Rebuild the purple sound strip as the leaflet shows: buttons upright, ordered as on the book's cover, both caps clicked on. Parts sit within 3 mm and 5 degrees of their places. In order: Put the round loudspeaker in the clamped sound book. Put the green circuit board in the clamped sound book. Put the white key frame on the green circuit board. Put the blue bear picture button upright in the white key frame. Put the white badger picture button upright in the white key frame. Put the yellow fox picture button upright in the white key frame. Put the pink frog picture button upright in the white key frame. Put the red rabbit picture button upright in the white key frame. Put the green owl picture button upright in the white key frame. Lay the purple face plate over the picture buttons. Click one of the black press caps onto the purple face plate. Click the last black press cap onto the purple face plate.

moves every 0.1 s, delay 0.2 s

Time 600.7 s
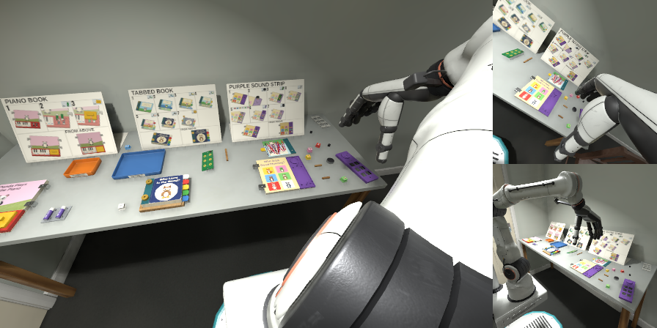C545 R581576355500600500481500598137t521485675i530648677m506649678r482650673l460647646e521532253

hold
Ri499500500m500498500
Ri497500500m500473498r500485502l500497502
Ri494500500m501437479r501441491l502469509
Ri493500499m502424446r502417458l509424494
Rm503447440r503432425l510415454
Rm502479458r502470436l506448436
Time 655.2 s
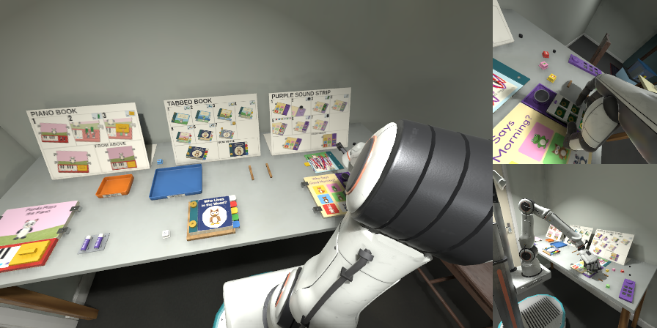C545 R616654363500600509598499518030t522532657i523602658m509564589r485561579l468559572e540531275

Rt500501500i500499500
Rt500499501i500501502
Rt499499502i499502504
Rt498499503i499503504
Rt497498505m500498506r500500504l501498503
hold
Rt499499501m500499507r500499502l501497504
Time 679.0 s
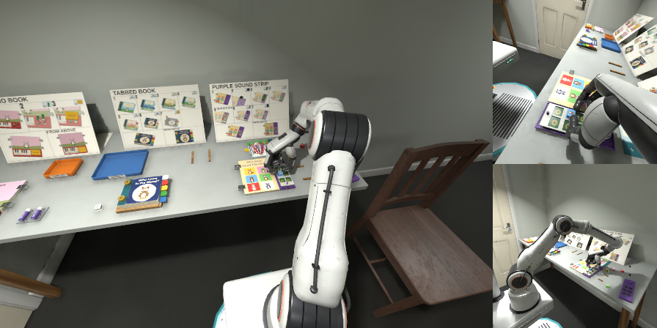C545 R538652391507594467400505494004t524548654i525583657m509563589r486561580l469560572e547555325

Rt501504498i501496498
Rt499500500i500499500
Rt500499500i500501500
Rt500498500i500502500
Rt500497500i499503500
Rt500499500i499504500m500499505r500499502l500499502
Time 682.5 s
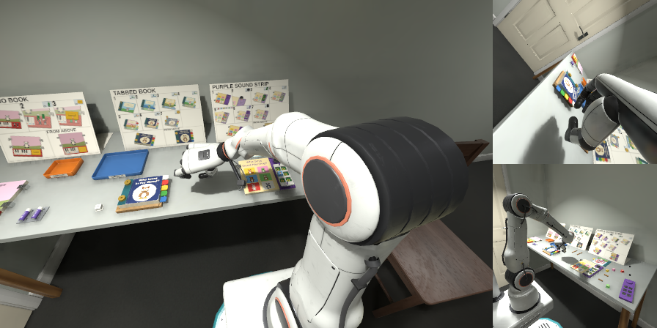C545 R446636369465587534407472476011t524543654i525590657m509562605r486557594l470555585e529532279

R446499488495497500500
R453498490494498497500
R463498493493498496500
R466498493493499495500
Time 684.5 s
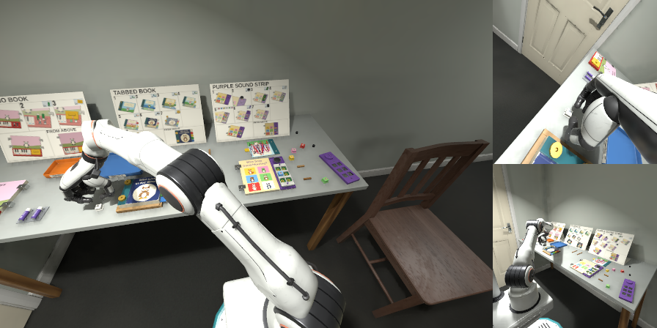C545 R362645349501600499404501472011t524543654i525590657m509562605r486557594l470555585e475567307

hold
R501499500
hold
R498500499500501501500
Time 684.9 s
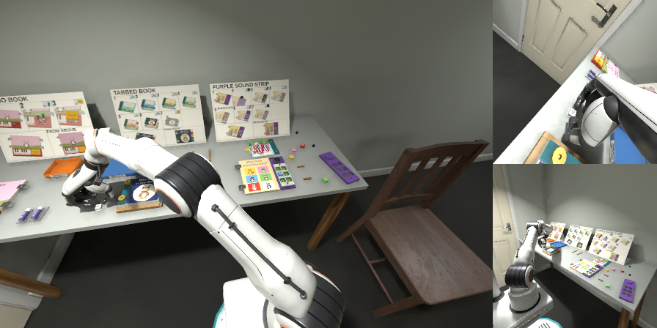C545 R359652349501600500404501472011t524543654i525590657m509562605r486557594l470555585e474569307

R493500499
R493502499500501500500
R496505499
R500506500
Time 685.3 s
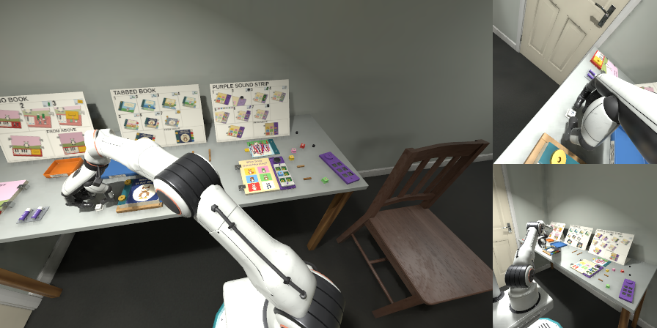C545 R357653349500600500404500472011t524543654i525590657m509562605r486557594l470555585e473570307

R501506500500500501500
R502505500
R501502499
hold
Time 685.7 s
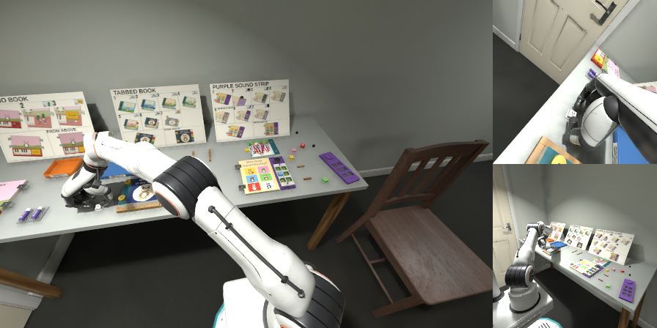C545 R356656349500600500404500473011t524543654i525590657m509562605r486557594l470555585e472572308

hold
Rt500503500i500497500
Rt500505500i500495500
Rt500505500i500495500
Ri500495500
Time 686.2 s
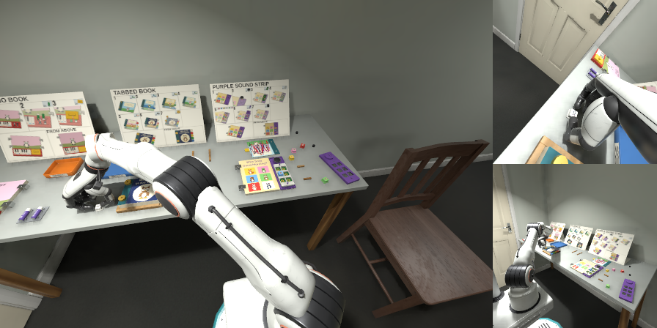C545 R356657349499600500404499473010t524544654i525589657m509562605r486557594l470555585e472572308

Rt500502500i501495500
Rt500499500i500498499
Rt501501498i501497497m500500497r500501497l500500497
Rm500500496r500500496l501500496
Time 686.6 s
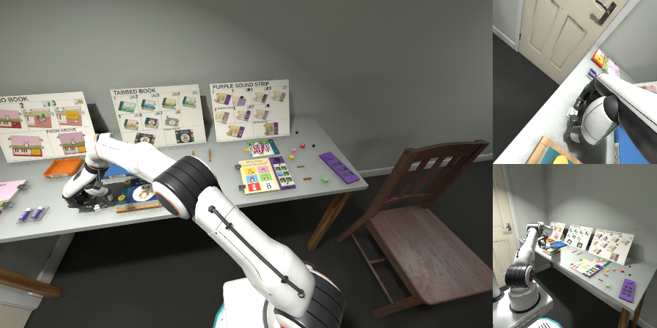C545 R356656349499600500404499473004t524548655i525585657m509562605r486557594l470555585e472572308

Rt501505499i501496499m500500495r500500496
Rm500500496r500501496l500501497
Rt500505499m500500496l500501497
R501498500t500506498i500495498m500500496r500501496l500501497
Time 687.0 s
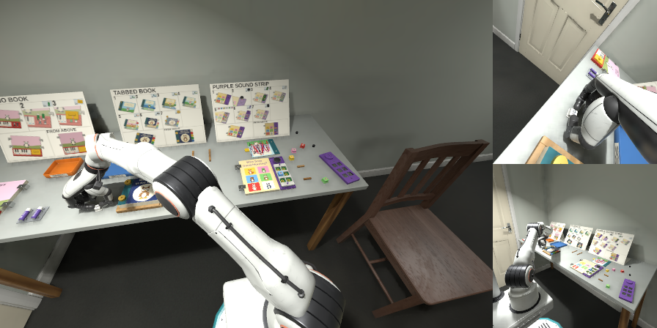C545 R356656349499600500404499473004t525548654i526583656m509562601r486557590l470555581e472572308

R502489500500502500500i500494498m500500496r499501496l500501497
R504478500500505500500t501507497m500501496r499501496l500501497
R510466500501511501500t501508497i501493497m500501497r499501497l500501497
R519462502501517501500t501509496i501492496m500501497r500501497l501501497
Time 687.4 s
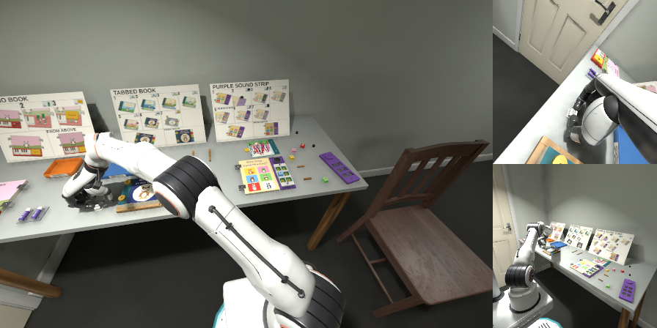C545 R357655349500600500403500474003t524548655i525583657m509562595r486558585l469557577e473571307

R527466503501519502500m500501497r500501497l500501498
R533476504501519502500
R536486504501520503500m500501498r500502498l500501499
R537490505502520503500
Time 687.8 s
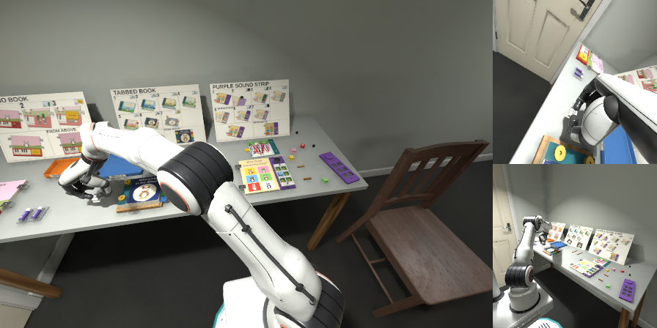C545 R362642350498600500400498493004t524548655i525583657m509563592r486559582l469558574e483556301

R536494504502519503500
R532497504502518504500
R528499503501516503500
R524499503501514503500
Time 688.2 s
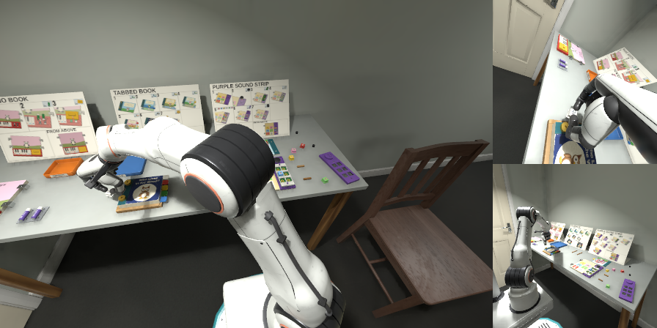C545 R376637353493600503403492522005t524548655i525583657m509564589r486561580l469560573e497543292

R520500502502512502500
R518500502501510502500
R515500502501509501500
R513500502501508501500
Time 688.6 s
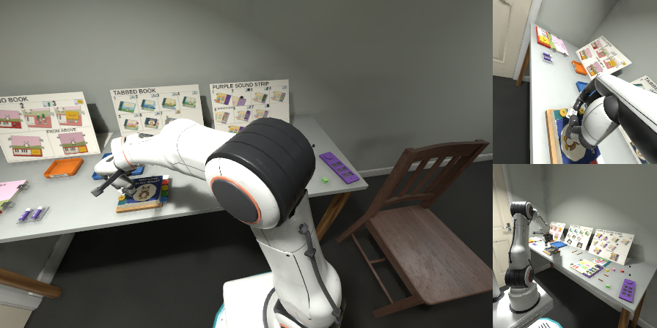C545 R388636354487599507413485546005t524548655i525583657m509564589r486561579l469560572e506537285

R511500501501507502500
R510499501501506502500
R510499501501505501500
R509499501500505501500
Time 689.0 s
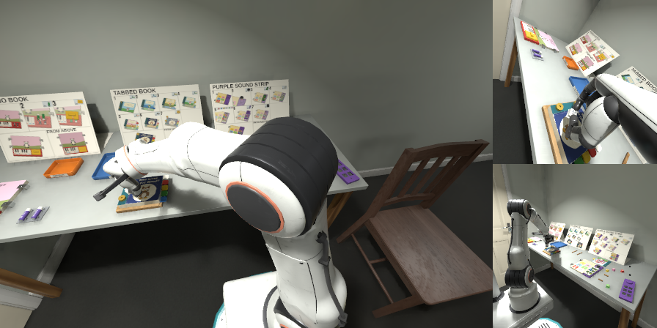C545 R393636355485598509419482556005t524548655i525583657m509564589r486561579l469560572e510535282

R508500501500505501500
R508499501500505501500
R508498500500505501500
R508499500500504501500
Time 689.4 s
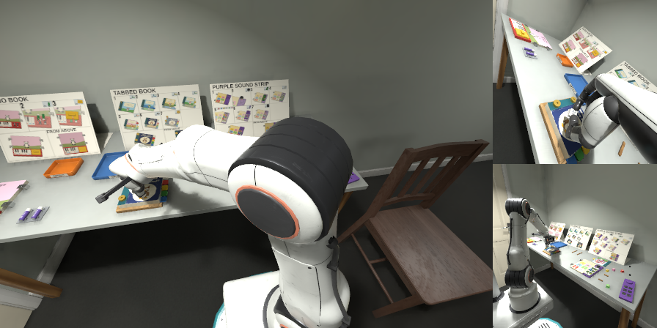C545 R396637356483598511424480562005t524548655i525583657m509564589r486561579l469560572e513534281

R507500500501504501500
R507499501501505501500
R507499501500505502500
R507499501500504502500
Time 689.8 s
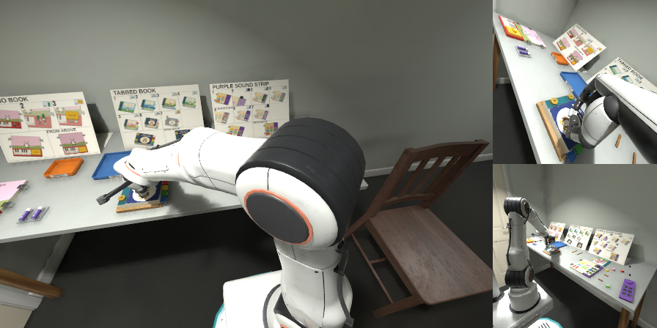C545 R400637356482597512429478567005t524548655i525583657m509564589r486561579l469560572e515534279

R508500500500505501500
R509500500500506501500
R510499501500506502500
R511499501500506503500
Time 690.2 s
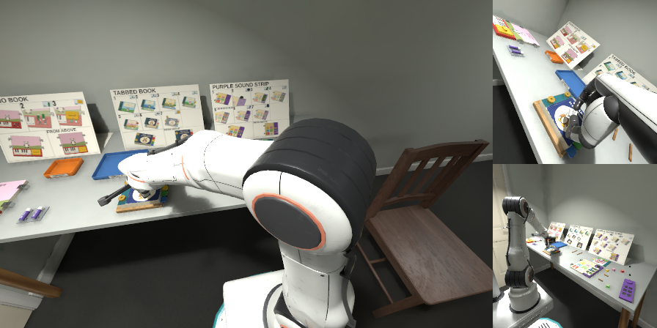C545 R402637357480597514435476572005t524548655i525583657m509564589r486561579l469560572e516533278

R512499501500508503500
R513499501500509503500
R516500502500511504500
R520500503500514505500
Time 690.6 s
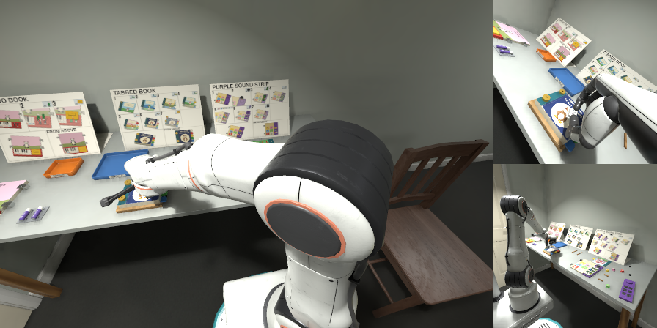C545 R406636357478596515442474577005t524548655i525583657m509564589r486561579l469560572e519532276

R525500503499518506500
R529500503499521507500
R532501503498523507500
R532501504497524507500
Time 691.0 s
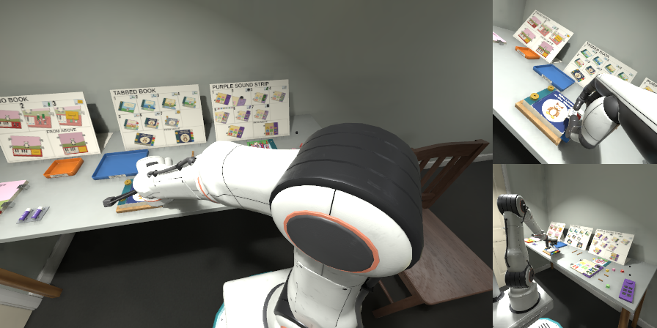C545 R415636359474594520463471588005t524548655i525583657m509564589r486561579l469560572e523532273

R533501504496524507500
R532501504495524506500
R532501505494524505500
R531501505494524504500
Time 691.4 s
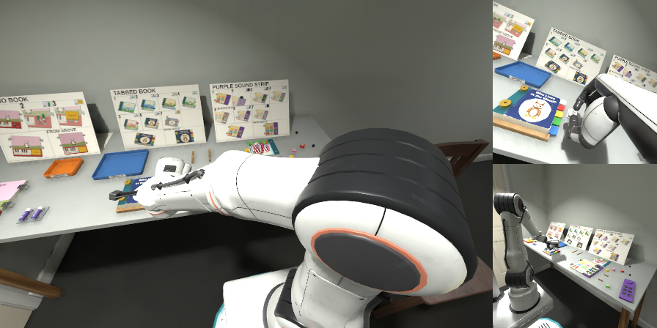C545 R426636361470592526495472596005t524548655i525583657m509564589r486561579l469560572e526531270

R532500505494525504500
R532500505494525504500
R532500505493525504500
R532500505493525505500
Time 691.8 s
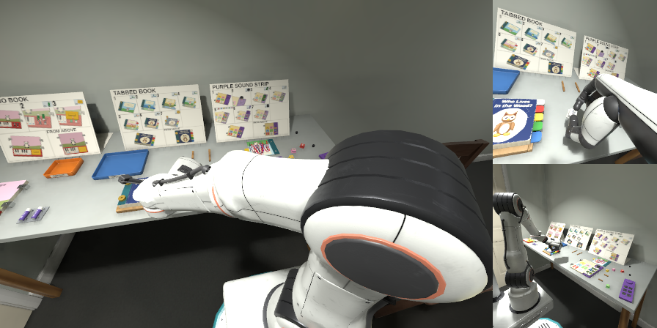C545 R441636364472591529535481592005t524548655i525583657m509564589r486561579l469560572e528531269

R531500504494525505500
R531500504494524504500
R532501505494524504500
R532501505494525505500
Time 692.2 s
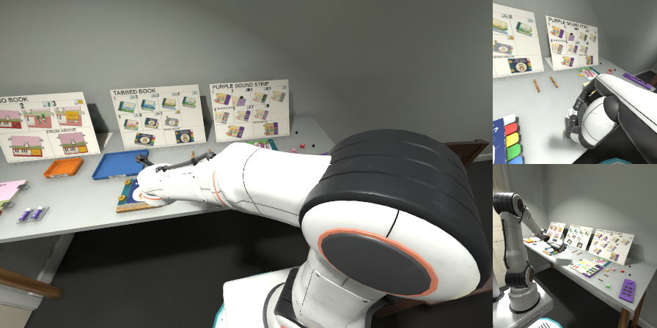C545 R455636366475592531567493574005t524548655i525583657m509564589r486561579l469560572e527531270

R531501505494525504500
R530500505493525504500
R530500505493524503500
R531500506492524503500
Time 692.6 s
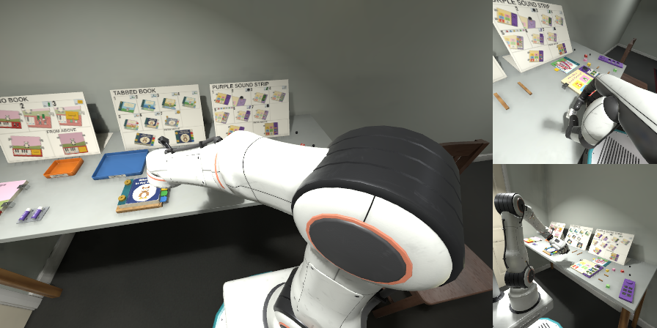C545 R468636368480592532589504545005t524548655i525583657m509564589r486561579l469560572e526531272

R531500506492524502500
R531500506491524502500
R532500506491525502500
R532500507492524501500
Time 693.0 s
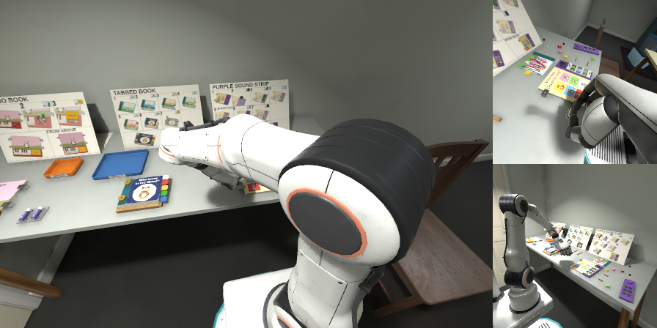C545 R482636371486595529599512510005t524548655i525583657m509564589r486561579l469560572e524532276

R532500507492524501500
R533500507491524501500
R534500508491524500500
R535500508492524500500
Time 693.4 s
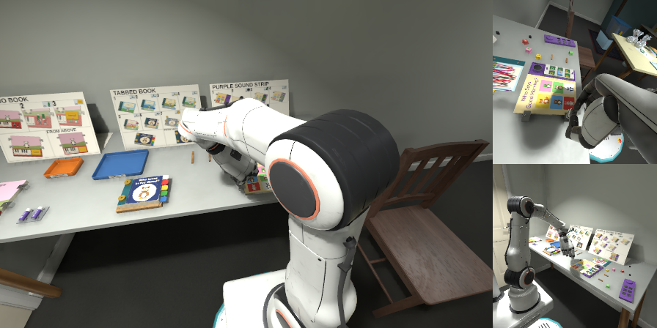C545 R496636373492597521595513472005t524548655i525583657m509564589r486561579l469560572e521533284

R535500507493524500500
R537500507494524500500
R540501508494524500500
R542501509494525500500
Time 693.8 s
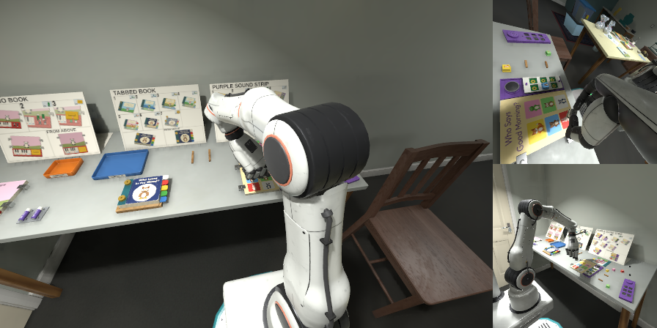C545 R511636376497599511578509439005t524548655i525583657m509564589r486561579l469560572e521537295

R543503508495525500500
R546507508496525500500
R545515508497524500500
R540519507498521500500
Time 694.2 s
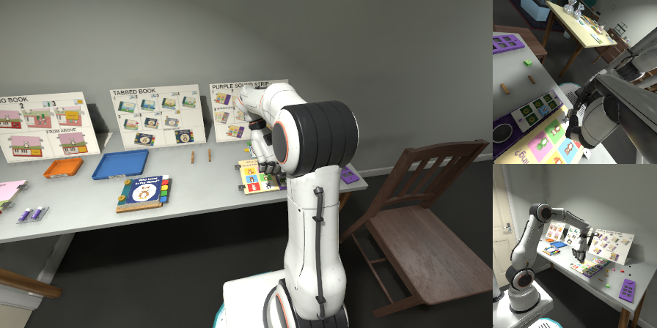C545 R528637379499600503550503414005t524548655i525583657m509564589r486561579l469560572e526541307

R526514503499513500500
hold
hold
R499498499501499499500
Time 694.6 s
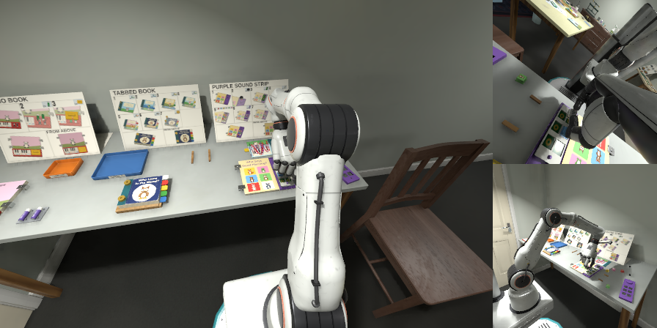C545 R544644381499600499522499402005t524548655i525583657m509564589r486561579l469560572e533546316

R501501500
R503509500500503500500
R504516500500506500500
R504512500500505500500
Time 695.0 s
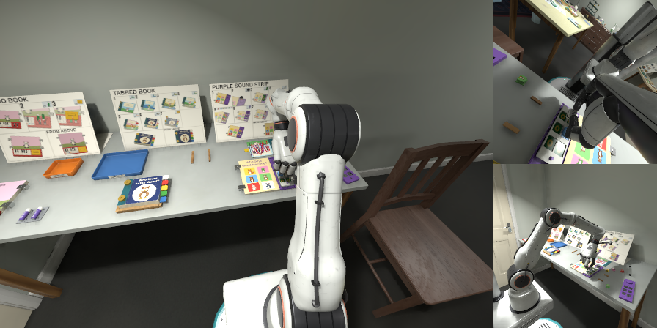C545 R545644382500600500522500403005t524548655i525583657m509564589r486561579l469560572e533546316

R501503499
R500499499501500500500
R500499499t502509496i502493497
hold
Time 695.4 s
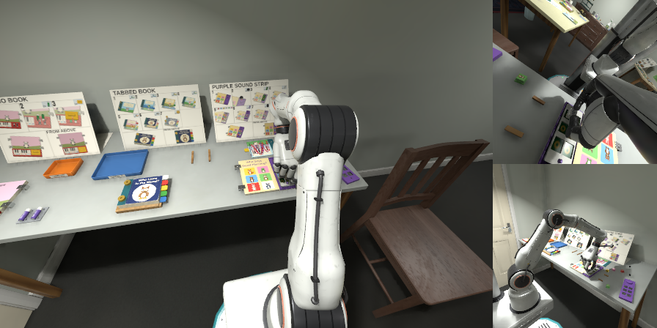C545 R546649382500600499516499401005t524548655i525583657m509564589r486561579l469560572e535548318

hold
R500500499500501497500
R500501498500501493500
R499502498500501492500
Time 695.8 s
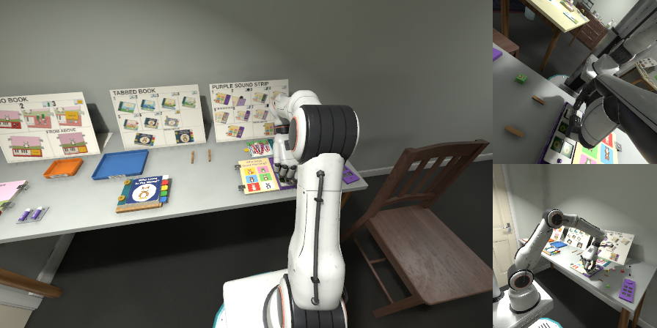C545 R546649382500600500516500401004t525549655i526583657m509564589r486561579l469560572e534548318

R499502498501501492500
R500503498
R500504499500500498500
hold
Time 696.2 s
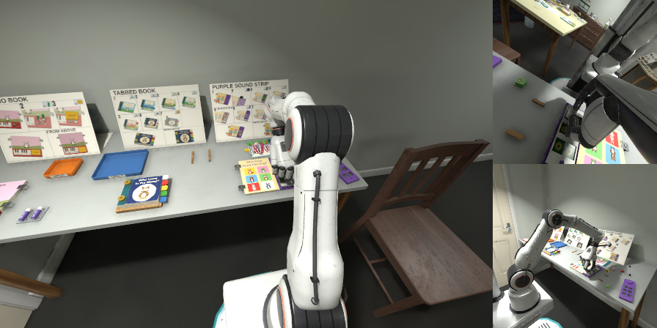C545 R546650382511599500515499401004t525549655i526583657m509564589r486561579l469560572e532548318

hold
hold
hold
R500500499499501500500
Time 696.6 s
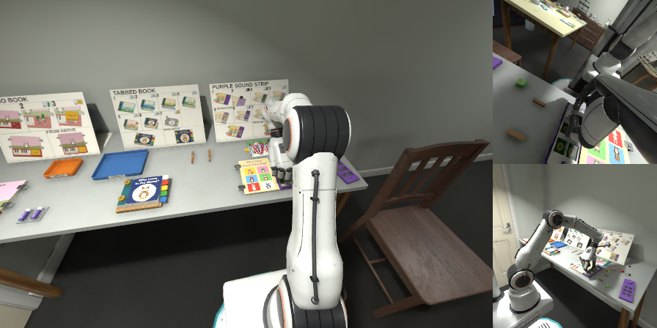C545 R546651382512599500515498401004t525549655i526584657m509564589r486561579l469560572e532548319

R499501499499501499500
R499503499499501498500
R500504499
R501503499500500500500
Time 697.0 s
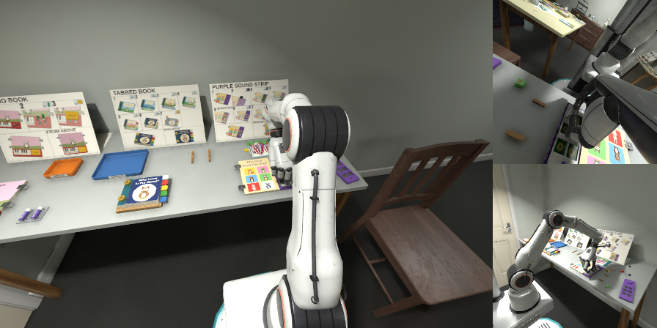C545 R546651382513599499514497401004t525549655i526584657m509564589r486561579l469560572e532549320

hold
hold
hold
hold
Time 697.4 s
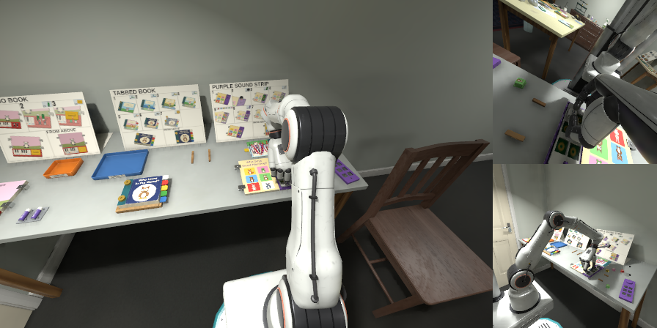C545 R546652381514599498513497401004t525549655i526584657m509564589r486561579l469560572e532550320

Rt501504498i500496498
Rt500499500i500499500
Ri500501500
Rt500498500i500502500
Rt500498500i500503500
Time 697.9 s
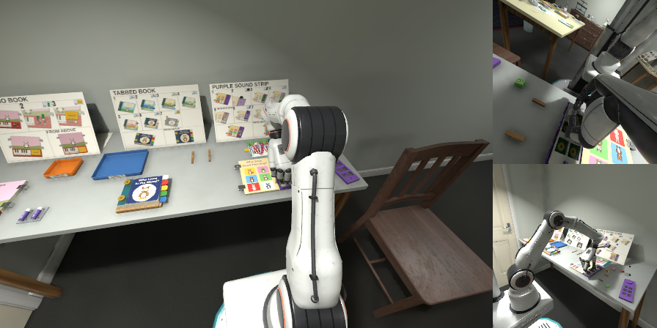C545 R546652381514599499513497401005t525548655i526583657m509564589r486561579l469560572e532550320

Rt500499500i500503500m500499505r500499502l500499502
Ri499502500m500498510r500499505l501497507
Rt499500500i499501499m500497511r500498505l501498505
Ri499500499m500500508r500497509l501498507
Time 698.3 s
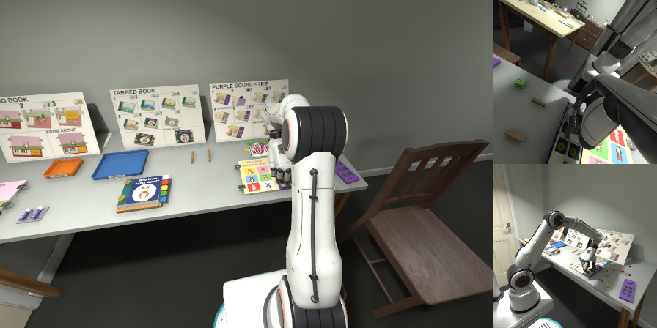C545 R546652381514599499513497401008t525546655i526587657m509563592r486560581l468559574e532550320

Rm500499505r500498507l501499506
Rm500500503r499501505l501499505
Rm500500503r500500503
hold
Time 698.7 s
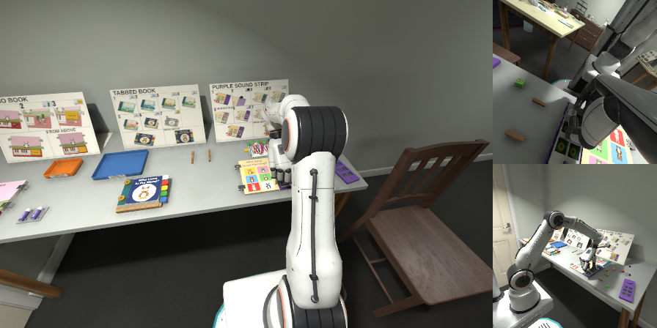C545 R546652381514599499513497401007t524546655i525587657m509561603r486558591l470556583e532550320

R500492500500498500500t500498500i500502500r500499502l500500501
R501479501501495500500
R501472503505490500500t500498500
R503476507509485500500
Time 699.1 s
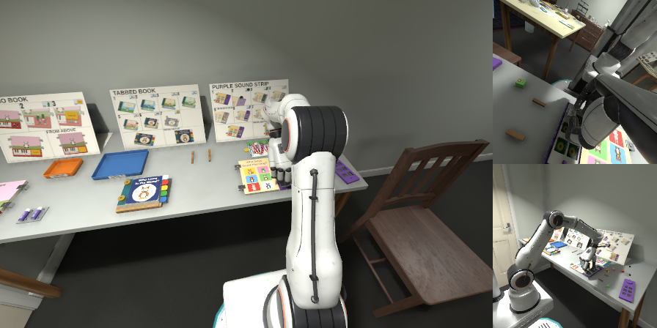C545 R546650382514599499516497401008t524545655i525588657m509562605r486557593l469556584e532549320

R504483510512483498500l501500500
R503489510514485497500
R503493509515486497500
R503496508515487496500
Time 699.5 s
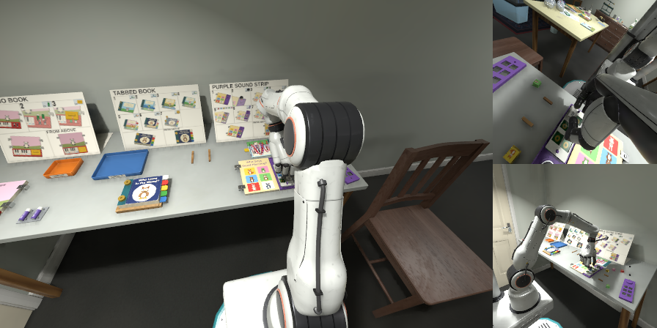C545 R547641386513598516537510407010t524544655i525589657m509562605r486557594l470556585e530543310

R503496508515487495500
R503497509515487494500
R504498511513484492500
R505499513510482491500
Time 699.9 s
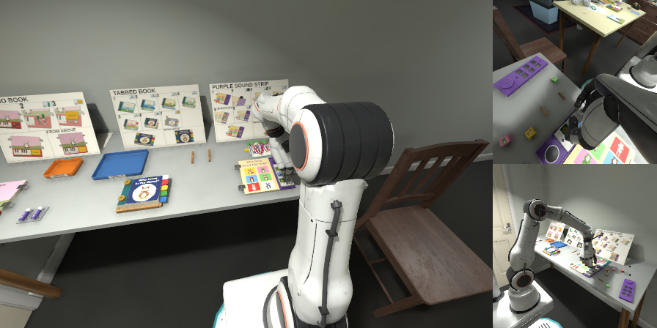C545 R549640392514591540555526421010t524544655i525589657m509562605r486557594l470556585e530537297

R505499516506480490500
R505499519502479489500
R506500520498479489500
R506502520495479490500
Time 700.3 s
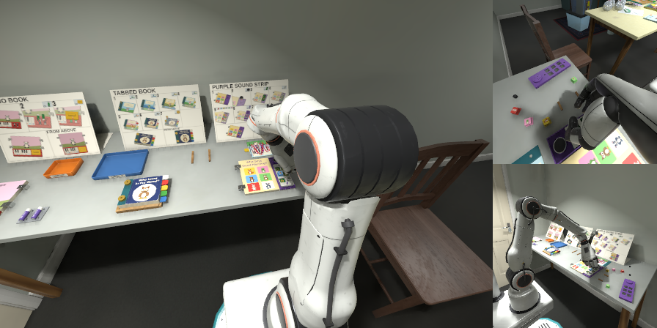C545 R550639399512583554578526443010t524544655i525589657m509562605r486557594l470556585e530534290

R506502519492482491500
R505501517490485493500
R505502514488487495500
R504502513487489497500
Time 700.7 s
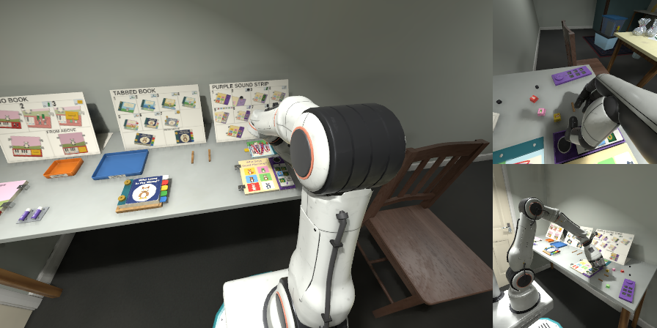C545 R552640408508587549594510467010t524544655i525589657m509562605r486557594l470556585e529535293

R503503512487489498500
R503503512487490499500
R504505511487490500500
R503506511487489500500
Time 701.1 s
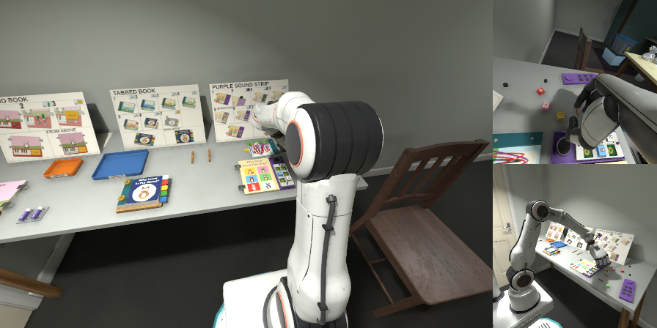C545 R553641412505594533598501481010t524544655i525589657m509562605r486557594l470556585e529538300

R503509511487488500500
R503512511487486500500
R503517509489486501500
R502519506492486501500
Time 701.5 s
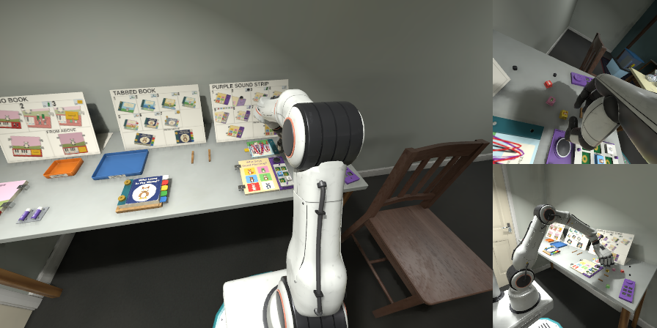C545 R555645417501599511600499500010t524544655i525589657m509562605r486557594l470556585e530542309

R501515503496490500500
R500506500499495500500
R500500499
hold
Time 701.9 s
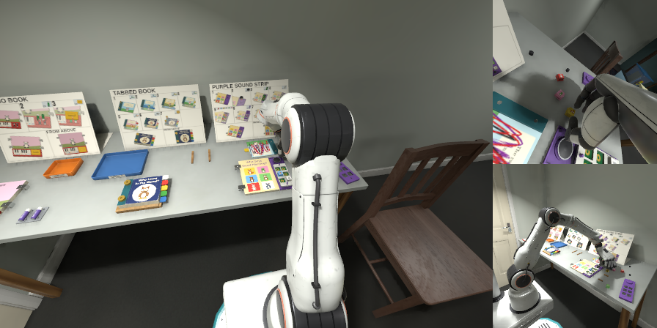C545 R555653419500600499599500517010t524544655i525589657m509562605r486557594l470556585e530545314

hold
R506500500501501500500
R510501501
R508504501
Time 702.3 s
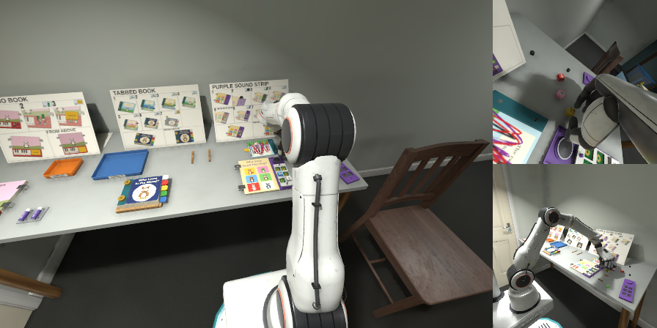C545 R555653419500600500598500518010t524544655i525589657m509562605r486557594l470556585e530545314

R503506500
R500507499
R500507499
hold
